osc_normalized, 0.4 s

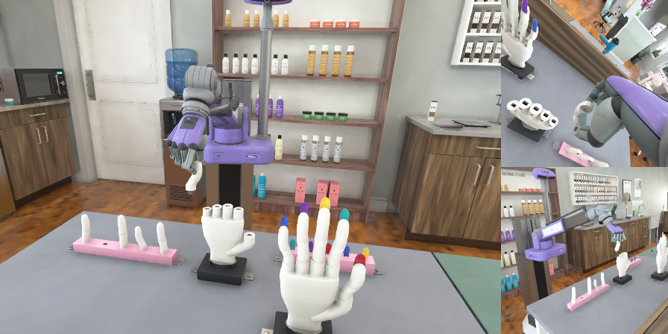R 811 -43 1076, -4 3 -100, 97 -23 -4, 2, tips 18 31 104, 18 63 105, 7 33 70, -8 29 65, -17 31 57. Base. Camera 1468 64 1317, -95 3 -32, 2 100 3

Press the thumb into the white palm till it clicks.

[0.019, 0.212, 0.151, 0.007, 0.000, 0.006, 1.00, 0.000, 0.000, 0.000, 0.000, 0.000, 0.000, 0.000, 0.000, 0.000, 0.000, 0.000, 0.000, 0.000, 0.000, 0.000, 0.000, 0.000, 0.000]
